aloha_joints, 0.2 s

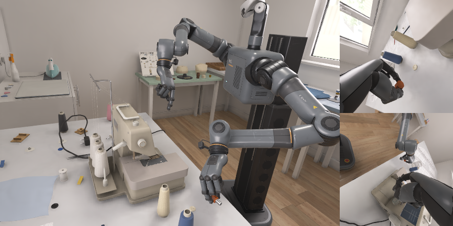R joints 114 33 -92 96 116 -49 -44, 517 145 999, 40 -12 -91, -42 86 -30, 0, tips 35 77 95, 30 110 121, 6 40 65, -13 38 60. L joints -29 63 -6 125 0 -86 70, 360 527 797, -22 40 -89, -71 -70 -13, 7, tips 17 -29 123, 25 -61 125, 6 -45 63, -14 -43 56. Torso joints 595. Base. Camera 605 1051 1312, -14 -91 -38, -99 12 6
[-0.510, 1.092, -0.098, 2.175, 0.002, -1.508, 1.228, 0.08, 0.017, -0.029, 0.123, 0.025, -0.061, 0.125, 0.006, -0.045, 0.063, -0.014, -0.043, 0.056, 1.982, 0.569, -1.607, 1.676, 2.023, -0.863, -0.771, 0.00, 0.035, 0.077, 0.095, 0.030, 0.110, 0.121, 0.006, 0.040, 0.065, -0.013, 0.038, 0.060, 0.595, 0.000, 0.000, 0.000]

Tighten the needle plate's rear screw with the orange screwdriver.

[-0.569, 1.043, 0.034, 2.224, 0.088, -1.458, 1.234, 0.00, 0.018, -0.040, 0.120, 0.024, -0.051, 0.121, 0.006, -0.045, 0.063, -0.013, -0.042, 0.057, 1.982, 0.569, -1.607, 1.677, 2.023, -0.863, -0.771, 0.00, 0.035, 0.077, 0.094, 0.029, 0.110, 0.120, 0.006, 0.040, 0.065, -0.013, 0.038, 0.060, 0.595, 0.000, 0.000, 0.000]
